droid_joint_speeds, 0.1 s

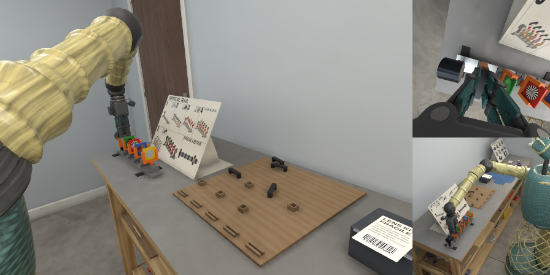R joints 115 -17 50 60 -42 -68 81, 784 323 982, -1 0 -100, -40 -92 0, 13. Torso joints 638. Base. Camera -7 -617 1284, 81 50 -30, 50 -86 -8

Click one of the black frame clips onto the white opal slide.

[0.08, 0.02, 0.02, 0.08, 0.02, 0.02, 0.03, 0.74, 0.000, 0.000, 0.000, 0.00]
